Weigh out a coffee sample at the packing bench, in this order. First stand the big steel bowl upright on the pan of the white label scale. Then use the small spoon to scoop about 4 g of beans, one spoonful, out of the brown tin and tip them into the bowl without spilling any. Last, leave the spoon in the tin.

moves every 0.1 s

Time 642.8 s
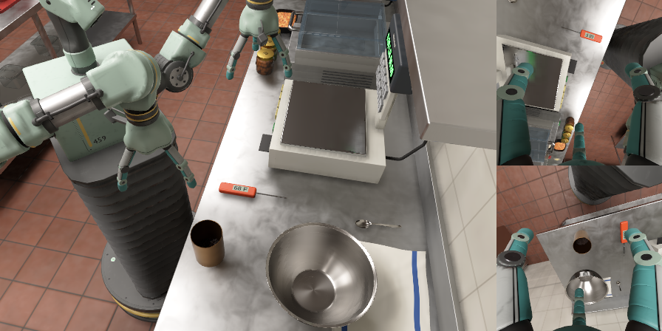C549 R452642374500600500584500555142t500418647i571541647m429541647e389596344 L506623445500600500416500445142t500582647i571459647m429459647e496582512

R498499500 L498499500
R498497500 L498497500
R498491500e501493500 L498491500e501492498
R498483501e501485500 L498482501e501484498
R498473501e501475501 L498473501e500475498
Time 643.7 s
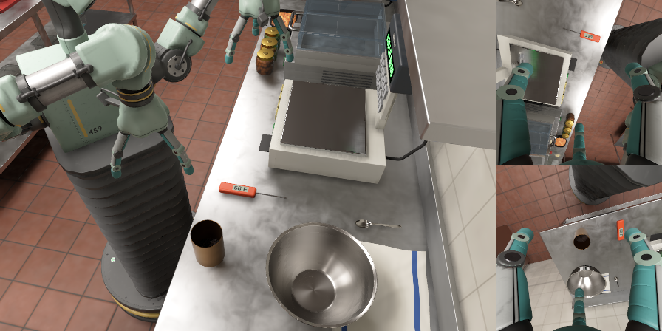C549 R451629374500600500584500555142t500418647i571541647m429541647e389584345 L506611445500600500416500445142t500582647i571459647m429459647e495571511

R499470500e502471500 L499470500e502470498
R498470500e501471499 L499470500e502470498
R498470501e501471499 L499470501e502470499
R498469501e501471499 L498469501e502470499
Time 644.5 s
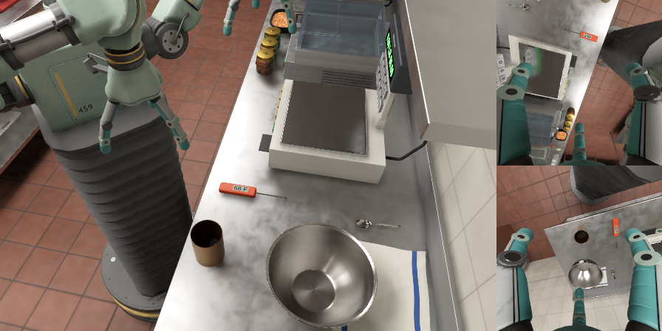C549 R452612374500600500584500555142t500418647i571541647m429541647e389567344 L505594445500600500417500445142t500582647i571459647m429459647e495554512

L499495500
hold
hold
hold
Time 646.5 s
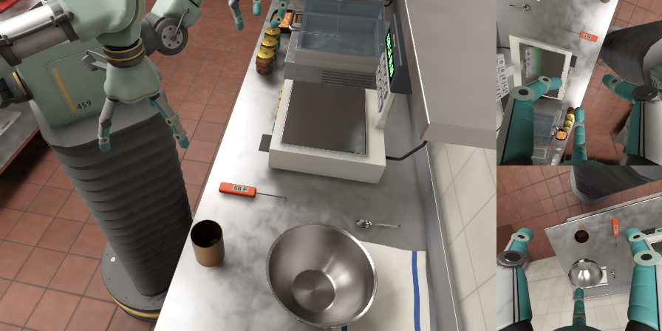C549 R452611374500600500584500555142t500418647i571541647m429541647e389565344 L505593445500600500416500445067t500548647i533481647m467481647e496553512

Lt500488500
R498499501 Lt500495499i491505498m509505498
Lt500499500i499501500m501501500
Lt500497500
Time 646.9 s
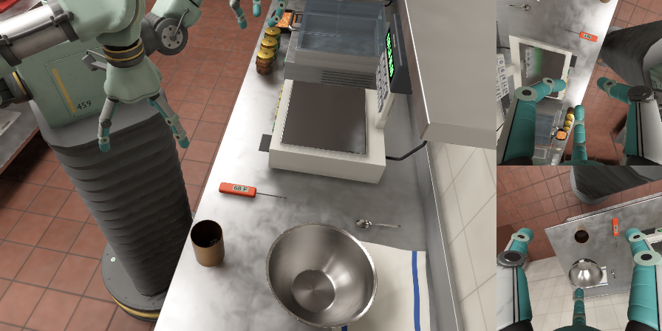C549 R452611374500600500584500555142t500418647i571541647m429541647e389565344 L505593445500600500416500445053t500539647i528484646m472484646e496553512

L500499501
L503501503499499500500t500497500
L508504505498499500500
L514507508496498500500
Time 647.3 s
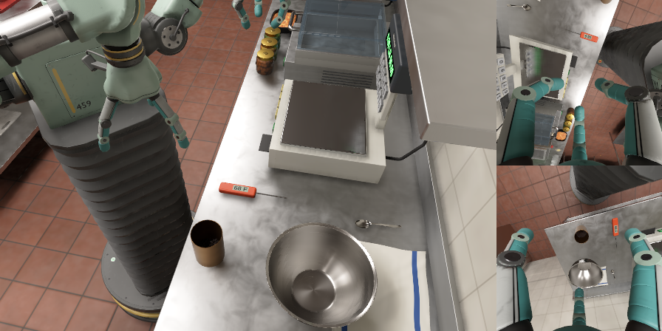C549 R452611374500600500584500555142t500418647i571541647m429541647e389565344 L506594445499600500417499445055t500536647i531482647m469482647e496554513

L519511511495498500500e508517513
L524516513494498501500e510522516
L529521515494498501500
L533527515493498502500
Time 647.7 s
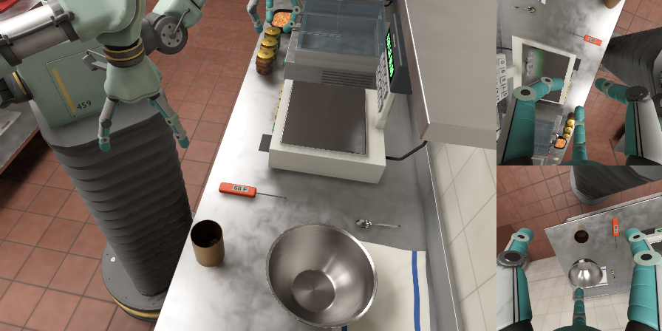C549 R452611374500600500584500555142t500418647i571541647m429541647e390565344 L515599449498600493418495443055t500536647i531482647m469482647e499560518

L536534515493498502500
L537541514493499502500
L538548511493500502500
L537555507493502502500
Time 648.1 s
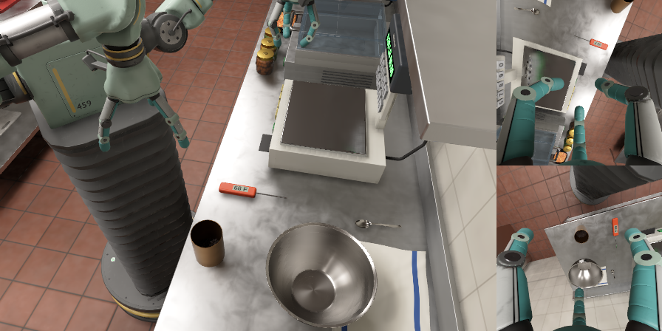C549 R452611374500600500584500555142t500418647i571541647m429541647e389565344 L527612453496599485419488443055t500536647i531482647m469482647e505574524

L535562501493504502500
L531567494494506502500e526558500
L526572486495508502500e528561493
L521575476496511501500e530563485
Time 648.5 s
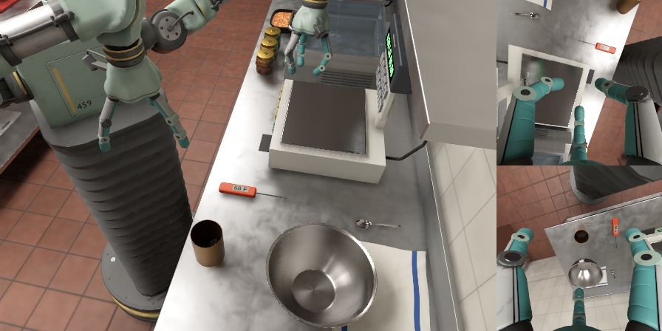C549 R452611374500600500584500555142t500418647i571541647m429541647e389566344 L537633451491597479416481449055t500536647i531482647m469482647e512591526

L516576466496514500500e532565476
L509576457497517499500e531563468
L503573448497520497500e530561459
Re501500501 L495569441498522495500e529554452
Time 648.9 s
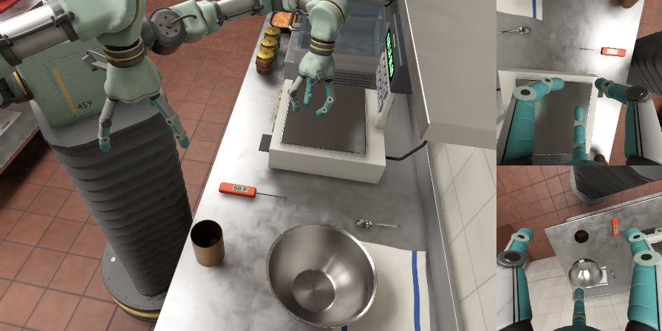C549 R452611374500600500584500555142t500418647i571541647m429541647e389565344 L540656438488597477408480465055t500536647i531482647m469482647e522610518

L489563435498524493500e527548445
L484556429498527491500e525539438
L479550425499529489500e523533432
L476542425499530487500e519525431
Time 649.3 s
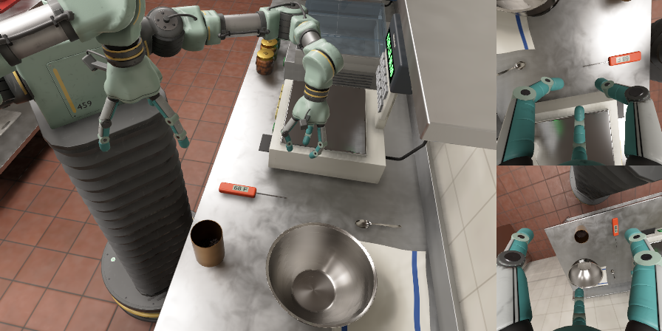C549 R452611374500600500584500555142t500418647i571541647m429541647e389565344 L536674417490597479401488492056t500536647i531482647m469482647e529623501

L474535427499530485500e515518429
L473528430499531484500e512508430
L473521434499530483500e508503430
L473515439500529482500e505498433
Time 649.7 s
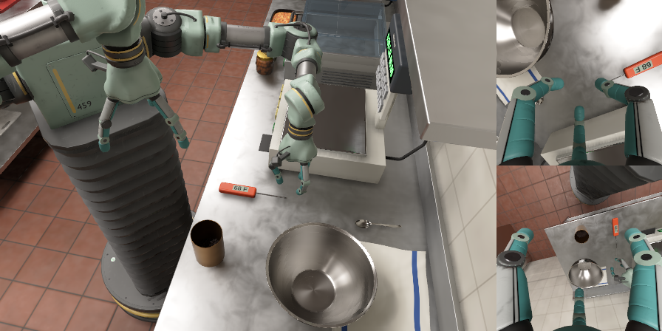C549 R452612374500600500584500555142t500418647i571541647m429541647e389565344 L529683395499598480403504523056t500536647i531482647m469482647e534627480

L474510444500528482500e502494437
L476506450500527482500e500488443
L479504455500525483500e498487449
L482501461499523483500e496486454
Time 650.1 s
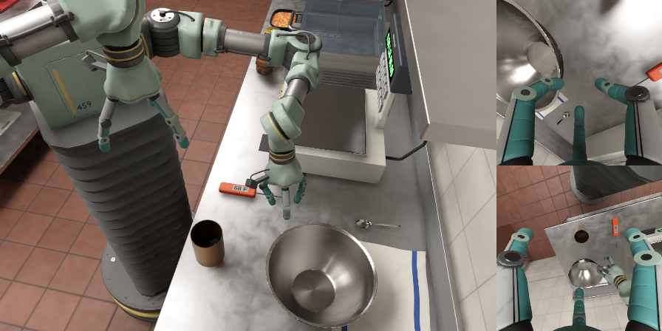C549 R452611374500600500584500555142t500418647i571541647m429541647e389565344 L522686380512597479416521549056t500536647i531482647m469482647e534625462

L484499466500520485500e495484458
L486498471500517486500e495485465
L488497477500515488500e495487471
L491497482500512490500e495490476
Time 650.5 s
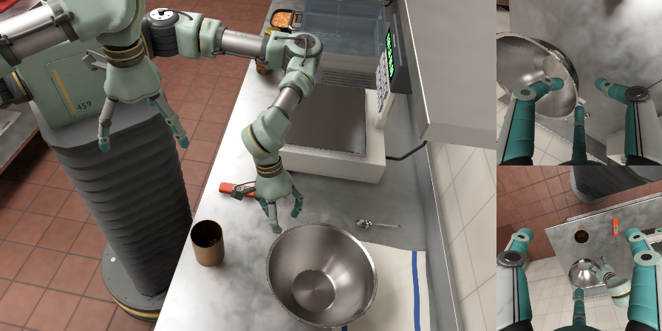C549 R452611374500600500584500555142t500418647i571541647m429541647e389565344 L519686371521595475430532564056t500536647i531482647m469482647e532620451

L493497487500509493500e496491482
L495497492e497495488
hold
L498498499500501499500
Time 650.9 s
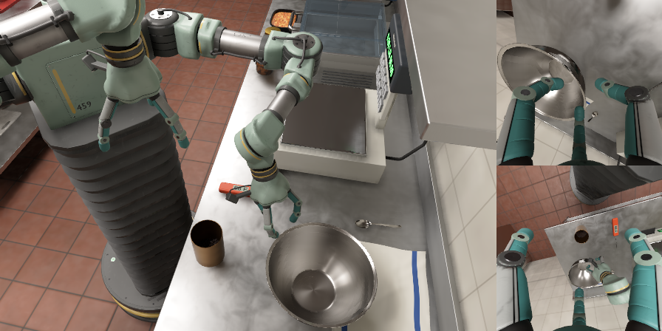C549 R452611374500600500584500555142t500418647i571541647m429541647e389565344 L518686368524594474436535568056t500536647i531482647m469482647e532618447

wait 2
L498499500t500499500i499501500m501501500
L499502499t500496499i495503499m505503499
L500506497t500487496i484509494m516509494
L502513494t500495499i494503498m506503498
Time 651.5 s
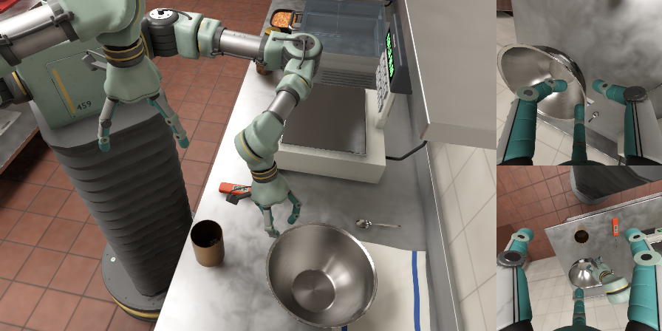C549 R452611374500600500584500555142t500418647i571541647m429541647e389565344 L518687367524593474436536568038t500528645i523487644m477487644e531618446

L504520491t500488496i485508494m515508494
L506527489t500505502i507496503m493496503
L507532488
L507533489i510494504
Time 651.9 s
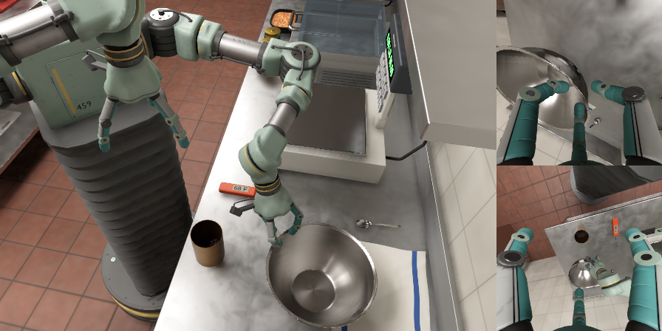C549 R452611374500600500584500555142t500418647i571541647m429541647e389565344 L520694364524594474436535568038t500529646i523487645m477487645e530622444

L507531491
L506527493
L505522494
L503515496
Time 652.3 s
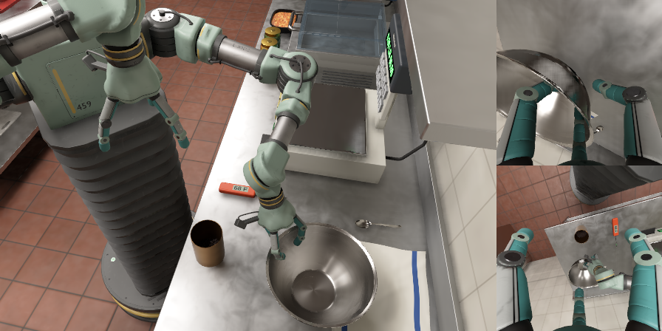C549 R452611374500600500584500555142t500418647i571541647m429541647e389565344 L523703362524594474436535568047t500532646i527484647m473484646e529628441

L501510497
hold
hold
L499500500
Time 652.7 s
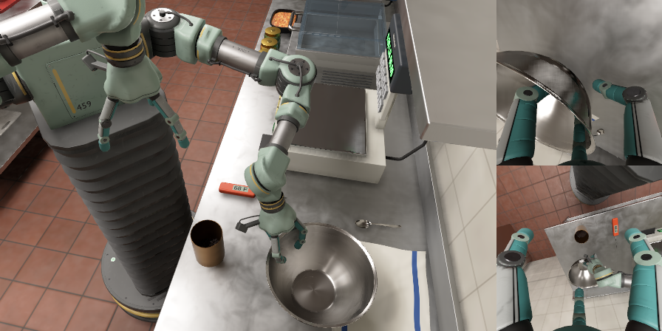C549 R452611374500600500584500555142t500418647i571541647m429541647e389565344 L523706361524593474436536568047t500532646i527484647m473484646e529630441

hold
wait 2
Lt500496500i496502500m503502500
Lm504502500
Lt500495500i496503500m504502500
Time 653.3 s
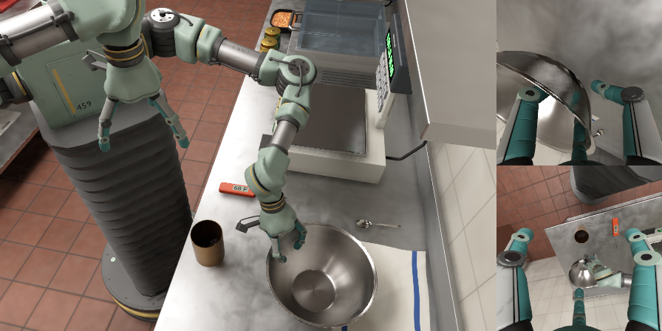C549 R452611374500600500584500555142t500418647i571541647m429541647e389565344 L523706361524593474436536568041t500529646i524486647m475486646e528630441

Lt500496500i496503500m504502500
Lt500496500i496503500m504502500
Lt500496500i496502500m504502500
Lt500496500i495502500m504502500
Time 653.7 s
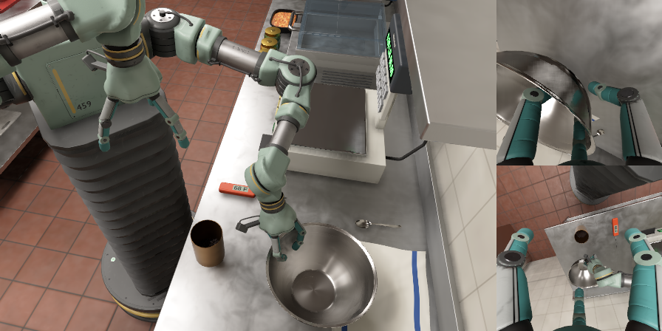C549 R452611374500600500584500555142t500418647i571541647m429541647e389565344 L523706361524593474436536568031t500524646i520489647m479488647e529630441

Lt500496500i495502500m504502500
Lt500496500i495502500m504502500
Lt500496500i496503500m504503500
Lt500496500i496503500m504503500
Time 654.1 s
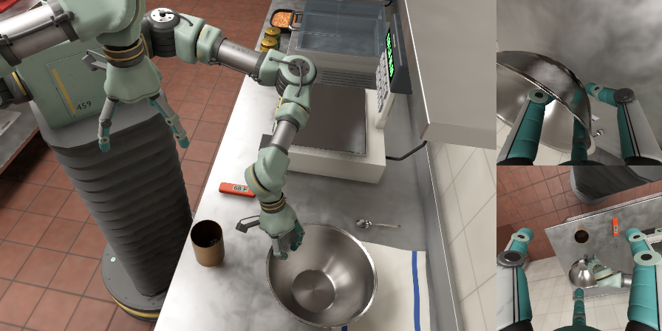C549 R452611374500600500584500555142t500418647i571541647m429541647e389565344 L523706361524593474436536568022t500519646i516491647m483490647e529630441

Lt500496500i496503500m504503500
Lt500496500i495503500m504502500
Lt500496500i495503500m505502500
Lt500495500i495503500m505502500
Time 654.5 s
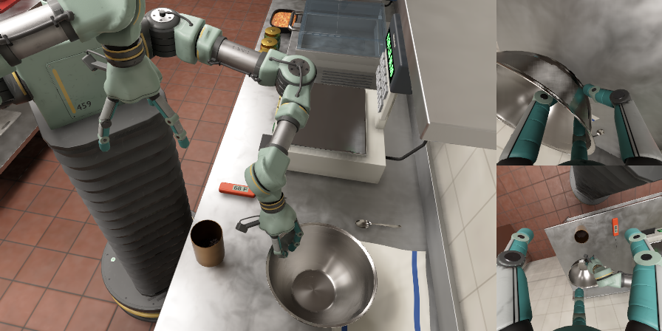C549 R452611374500600500584500555142t500418647i571541647m429541647e389565344 L523706361524593474436536568011t500515647i510494647m488493647e529630441

Lt500501500i495503500m505503500
Li495503500m505503500
Li495503500m505503500
Li496502499m505503500
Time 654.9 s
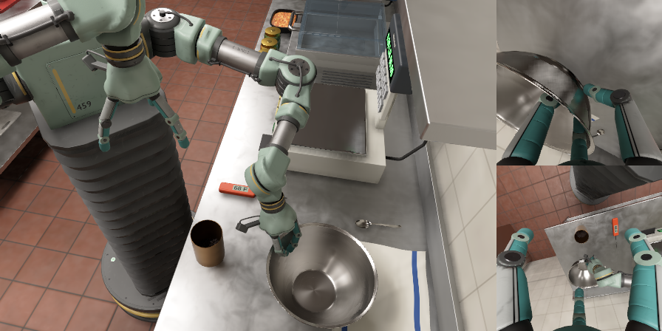C549 R452611374500600500584500555142t500418647i571541647m429541647e389565344 L523706361524593474436536568006t500516647i506496648m492496647e529630441

Lt500487494i484509488m515509489
Lt500496500i497501499m504502499
Lt500499499i495502497m506503497
Lt500487493i480511486m521511486
Lt500475484i467519469m534519469
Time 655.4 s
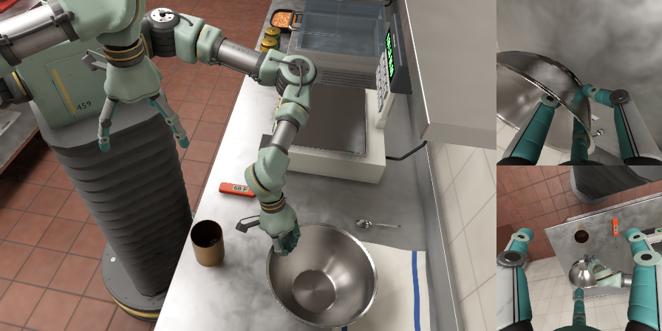C549 R452611374500600500584500555142t500418647i571541647m429541647e389565344 L523706361524593474436536568001t500514646i505498647m494498647e529630441

Lt500470479i461521459m538521459
Li462520460
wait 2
L499496501
L499493501
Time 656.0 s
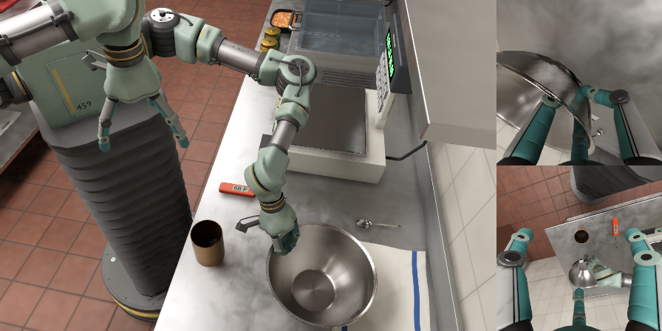C549 R452611374500600500584500555142t500418647i571541647m429541647e389565344 L523706361524593474436536568000t500513645i504499646m495499646e529630441

L499488501500499500500
L498483501500497499500
L498478503500493499500
L499473505500489499500m537520461
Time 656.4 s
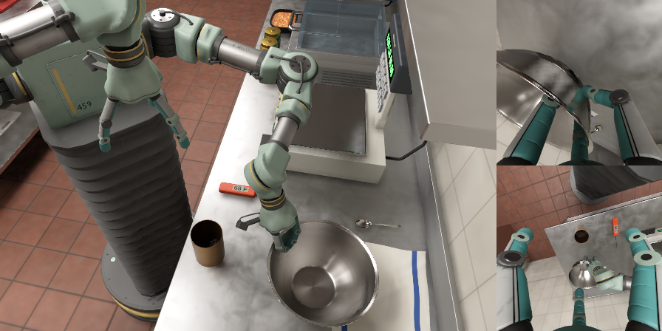C549 R452611374500600500584500555142t500418647i571541647m429541647e389565344 L523703361525594475434535566000t500513645i504500646m495499646e529628441

L498469508499483498500
L499467510499477498500
L498466513499471497500
L497467516500466497500
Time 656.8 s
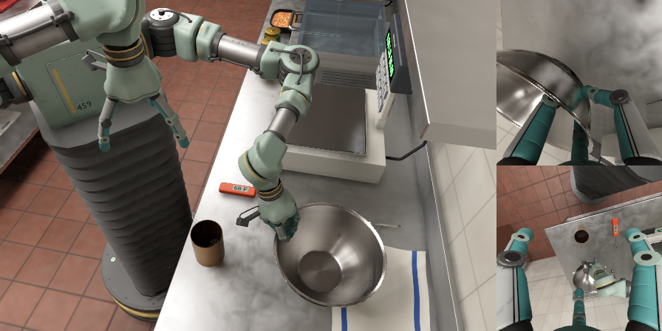C549 R452611374500600500584500555142t500418647i571541647m429541647e389565344 L524693365531593482420536548000t500513645i504500646m495499646e529622440

L496467520500462497500
L495466523500460497500
L495465527500459497500
L495464530500459497500e498481495
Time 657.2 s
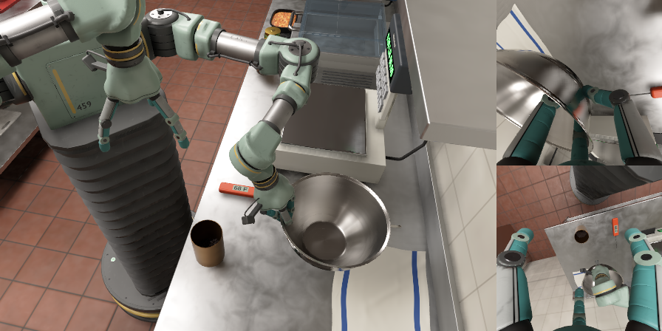C549 R452611374500600500584500555142t500418647i571541647m429541647e389565344 L523683372537593497408537512000t500513645i504500646m495499646e528616437

L496465535501459497500e499484498
L498466540501459497500e501481505
L501468546501459497500e503476512
L505470551501460497500e505476520
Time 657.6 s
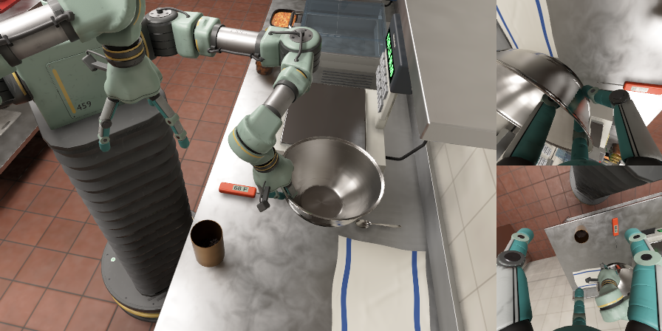C549 R452612374500600500583500555142t500418647i571541647m429541647e389565344 L523674384536592514412539473000t500513645i504500646m495499646e529610439

L509473557501461497500
L513476561501463497500e508482536
L517482565501465497500e509485545
L520486567501467497500
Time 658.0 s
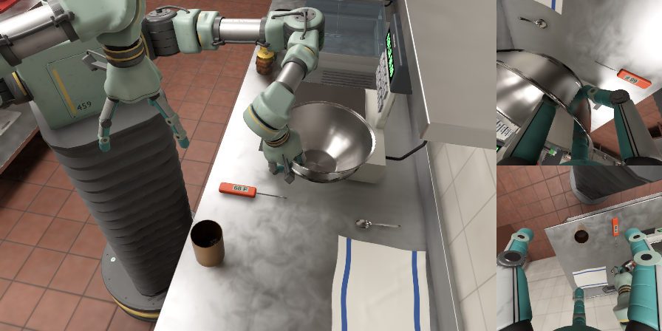C549 R452611374500600500584500555142t500418647i571541647m429541647e389565344 L528667403530591527430540442000t500513645i504500646m495499646e532604451

L523490568501469497500
L525493568502471498500
L528496568502474498500
L530499568502476498500
